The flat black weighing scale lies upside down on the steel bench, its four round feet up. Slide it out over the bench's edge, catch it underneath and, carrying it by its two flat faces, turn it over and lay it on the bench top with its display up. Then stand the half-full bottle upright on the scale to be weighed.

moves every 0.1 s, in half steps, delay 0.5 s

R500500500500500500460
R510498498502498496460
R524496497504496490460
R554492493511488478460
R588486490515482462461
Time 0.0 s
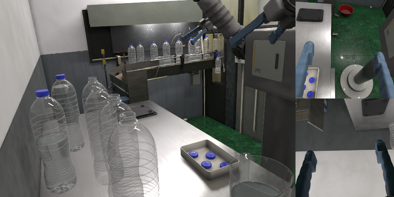C517 R559520610417554486525514404124e568459554 L583514434478557579597502525124e622553356

R624478483519476446500
R653468476520472432500
R669460466516472422500e529484449
R675452459510474416500e511498452
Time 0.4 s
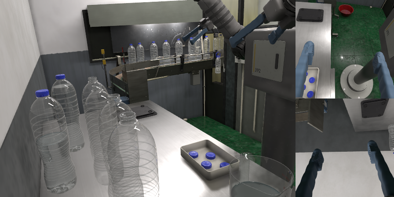C517 R561520610419557486527515405084e569458553 L583514434478557579597502525124e622553356

R669444446502478412500e495510456
R662436436492484410500e479520461
R644430424482492410500e471526465
R628424411476502411500e459536473
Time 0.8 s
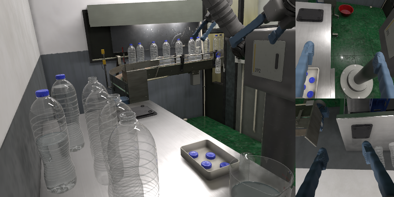C517 R579516607440578484543514411061e573455549 L583514434478557579597502525124e622553356

R601424401468510417500e455540477
R575424392464518423500e455542479
R547432391462522433500e446550491
R523442399463524445500e442556500
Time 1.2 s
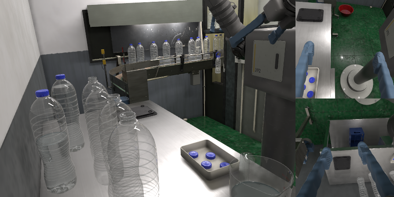C517 R606508599482596481554493416056e574455542 L583514434478557579597502525124e622553356

R498456404465526455500e425572520
R480466409467528465500e407594546
R460474405467530471500e382636589
R437482396465532479500e372680635
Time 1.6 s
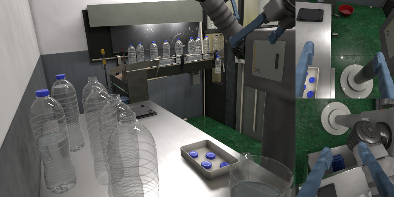C517 R621496584522591465540459418056e568460537 L583514434478557579597502525124e622553356

R409496388466534487500e381728685
R379514385468536497500e418754724
R357534390476534507500e470756745
R340552402481530520500e524732747
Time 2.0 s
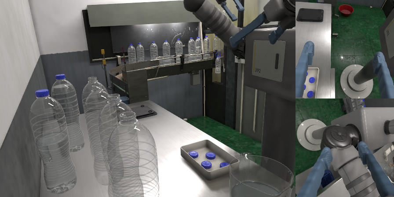C517 R622489569537576446516438423056e558470538 L583514434478557579597502525124e622553356

R334568418489526528500e572694736
R332580434495522536500e595652705
R331592448501518540500
R331600458507514544500
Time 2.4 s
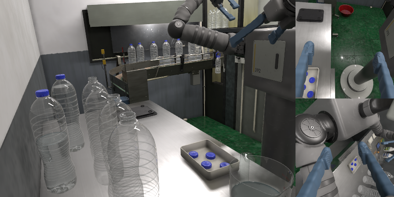C517 R609488552531562428499425434056e539501562 L583514434478556580597502525124e622553356

R333604468511510548500
R335608476515508550500e568560568
R338612486519504551500e561554554
R340616492521504551500
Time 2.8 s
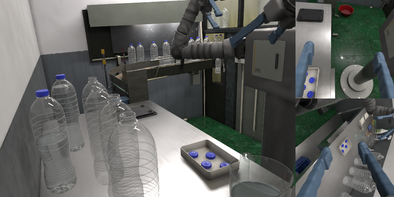C517 R583498538513561422502421439056e545533598 L583514434478556580597502525124e622553356

R340618498523502549500
R342620502525502549500
R344622506525500549500e541542523
R346624510527498549500e536546515
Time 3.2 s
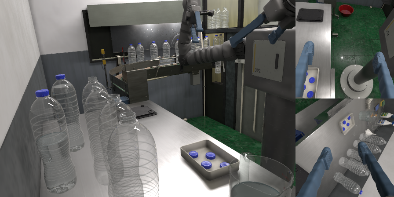C517 R558513533494565424518426435056e557546613 L583514434478556580597502525124e622553356

R350626516527498547500e532548507
R351626518529498545500e528548503
R353628520529498543500
R353630522529498543500
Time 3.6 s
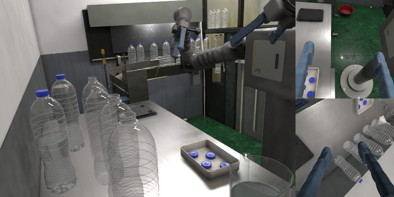C517 R533531532476570432534441427056e565554620 L583514434478557580597502525124e622553356

R357632524527498541500
R359636524527498537500
R369636523525500533500e509564468
R379632521521500529500
